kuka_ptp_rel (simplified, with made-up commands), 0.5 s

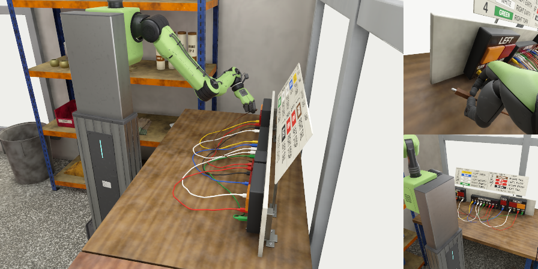R joints 7 39 86 -109 130, 378 -539 53, 15 -20 -97, -72 -69 3, 0, tips 17 39 106, 19 55 108, 7 45 63, -10 43 56. Torso joints 757. Base. Camera -1190 -871 697, 84 33 -44, 36 -93 0

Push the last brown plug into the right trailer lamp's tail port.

PTP_REL {A1 -9.56, A2 0.88, A3 19.47, A4 -1.00, A5 -4.90}
SET_thumb({thumb_x 0.9, thumb_y 7.0, thumb_z -4.1})
SET_index({index_x 1.6, index_y -5.9, index_z -3.8})
